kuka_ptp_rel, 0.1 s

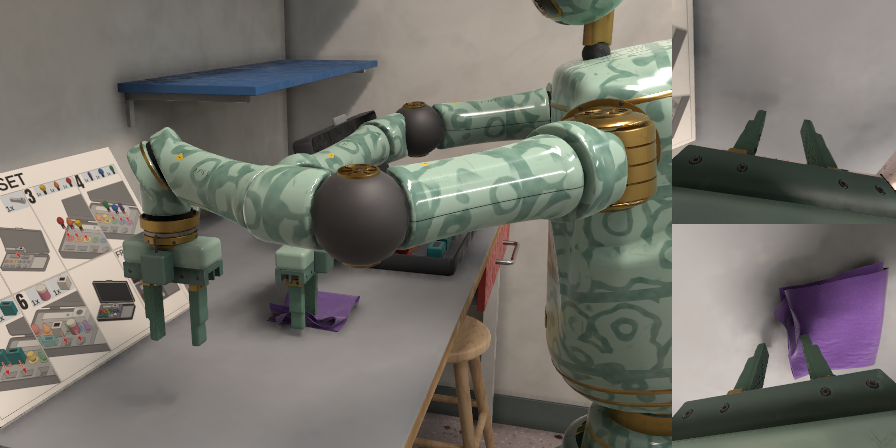R joints 98 -12 -99 59 -121 98 -138, 520 106 25, 0 -3 -100, 0 -100 3, 44. L joints 97 51 -81 79 122 -114 -25, 590 362 95, -1 1 -100, -100 1 1, 47. Torso joints 218. Base. Camera 136 1093 469, 31 -91 -27, -95 -31 -1

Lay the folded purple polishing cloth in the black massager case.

R: PTP_REL {A1 -0.33, A2 0.27, A3 0.77, A4 0.29, A5 0.17, A6 -0.92, A7 0.41}
L: PTP_REL {A1 -0.01, A2 -0.04, A3 0.00, A4 -0.07, A5 -0.01, A6 0.01, A7 -0.04}
